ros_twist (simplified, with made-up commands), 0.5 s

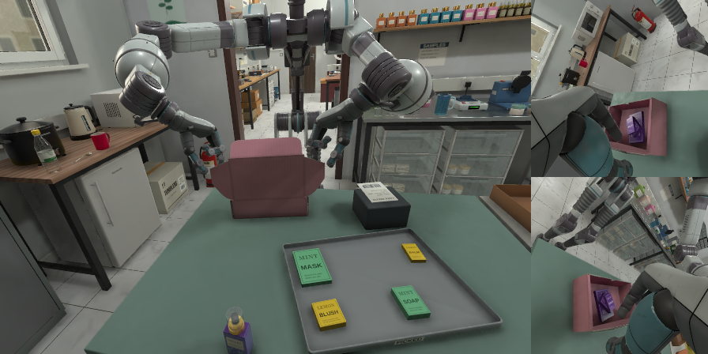R 748 -257 190, 28 33 -90, -79 61 -2, 20, tips 21 30 153, 22 86 155, 9 54 92. L 724 64 193, 32 -29 -90, 69 72 1, 20, tips 21 -30 154, 23 -86 155, 9 -55 93. Base. Camera 1409 -10 479, -89 -12 -45, -10 99 -7

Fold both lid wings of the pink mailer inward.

right_twist: {linear: {x: 0.004, y: 0.013, z: -0.042}, angular: {x: 0.01, y: -0.05, z: -0.02}}
right_gripper: {position: 0.011}
right_thumb: {thumb_x: 0.000, thumb_y: 0.011, thumb_z: 0.002}
right_index: {index_x: 0.003, index_y: -0.016, index_z: 0.000}
right_middle: {middle_x: 0.000, middle_y: 0.000, middle_z: 0.000}
left_twist: {linear: {x: 0.004, y: -0.016, z: -0.041}, angular: {x: 0.00, y: -0.05, z: 0.02}}
left_gripper: {position: 0.011}
left_thumb: {thumb_x: -0.001, thumb_y: -0.013, thumb_z: 0.001}
left_index: {index_x: 0.001, index_y: 0.011, index_z: -0.001}
left_middle: {middle_x: 0.000, middle_y: 0.000, middle_z: 0.000}
cmd_vel: {linear: {x: 0.000, y: 0.000}, angular: {z: 0.000}}
